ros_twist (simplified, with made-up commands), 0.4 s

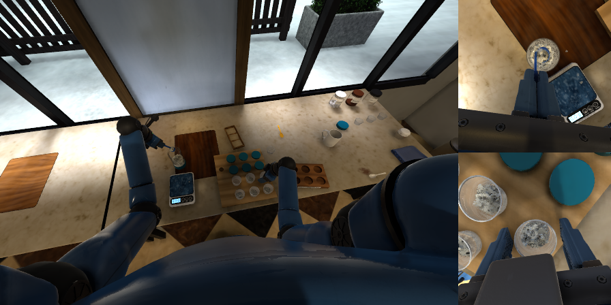R 458 -280 47, 24 24 -94, 70 -71 0, 66. L 624 231 259, 30 -17 -94, -71 -70 -10, 6. Base. Head -10 57. Camera 99 -13 922, 53 -10 -84, -18 -98 0

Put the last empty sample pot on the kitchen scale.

right_twist: {linear: {x: 0.001, y: 0.001, z: 0.028}, angular: {x: 0.00, y: 0.00, z: 0.00}}
right_gripper: {position: 0.066}
left_twist: {linear: {x: 0.000, y: 0.000, z: 0.000}, angular: {x: 0.00, y: 0.00, z: 0.00}}
left_gripper: {position: 0.000}
cmd_vel: {linear: {x: 0.000, y: 0.000}, angular: {z: 0.000}}
head: {pan: 0.00, tilt: 0.00}
